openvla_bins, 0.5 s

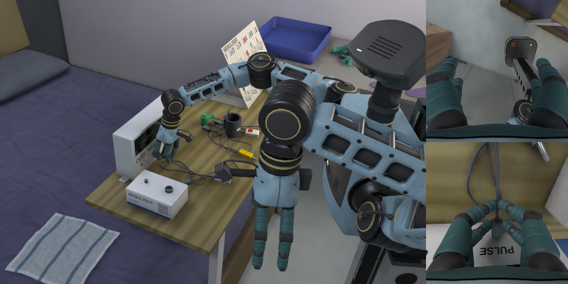R -165 51 1432, -17 81 56, -41 46 -79, 0, tips 19 -6 132, 19 8 132, -19 14 131, -19 -14 131. L 89 139 663, -4 81 58, 6 -58 81, 112, tips 19 66 131, 19 -66 131, -19 -66 131, -19 66 131. Base. Camera 932, 4 -81 -58

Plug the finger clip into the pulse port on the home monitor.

120 127 131 131 127 130 0 128 128 128 128 128 128 128 128 128 128 128 128 128 128 128 128 128 128 255 128 128 128 128 128 128 128 128 128 128 128 128 128 128 128
